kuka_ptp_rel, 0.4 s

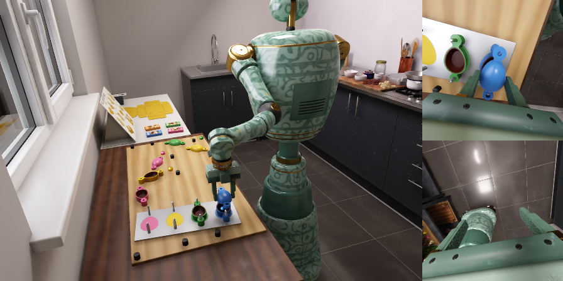R joints 22 10 -2 99 118 164 111, 434 -279 104, 0 0 -100, 0 -100 0, 110. L joints -51 -10 108 79 90 -113 95, -374 461 91, 0 0 -100, -8 -100 0, 51. Torso joints 452. Base. Camera -1219 704 695, 89 -22 -40, -27 -96 -6

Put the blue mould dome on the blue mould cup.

R: PTP_REL {A1 -0.06, A2 0.07, A3 -0.04, A4 0.12, A5 0.00, A6 0.10, A7 -0.01}
L: PTP_REL {A1 -0.11, A2 0.07, A3 0.14, A4 -0.63, A5 0.05, A6 0.25, A7 -0.43}
L: GRIP(48.2)
